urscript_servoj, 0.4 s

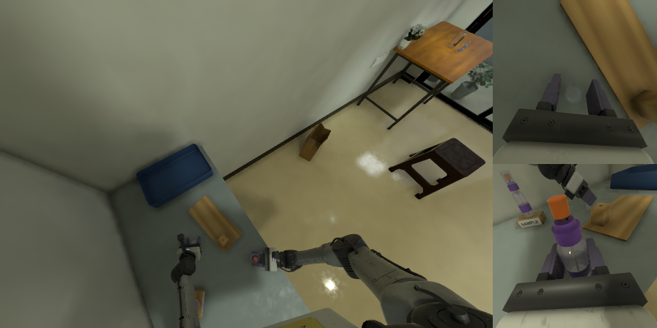R joints 15 21 -108 53 -143 -57 -10, 174 -42 53, 26 96 -9, 97 -26 0, 38. L joints -20 -7 12 82 28 -26 136, 315 233 40, 64 -9 -76, -14 -99 0, 45. Torso joints 659. Base. Camera 220 -14 987, 43 -10 -90, -23 -97 0
servoj([0.2627, 0.3684, -1.8803, 0.9206, -2.4939, -0.9984, -0.1701]) # right
rq_move(152) # right
servoj([-0.3548, -0.1249, 0.2044, 1.4372, 0.4883, -0.4457, 2.3756]) # left
rq_move(133) # left
set_torso([0.659])
set_base([0.000, 0.000, 0.0000])

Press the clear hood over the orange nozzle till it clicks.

servoj([0.2625, 0.3675, -1.8805, 0.9195, -2.4942, -0.9992, -0.1699]) # right
rq_move(253) # right
servoj([-0.3380, -0.1097, 0.1920, 1.3833, 0.5162, -0.4093, 2.3607]) # left
rq_move(241) # left
set_base([0.000, 0.000, 0.0001])
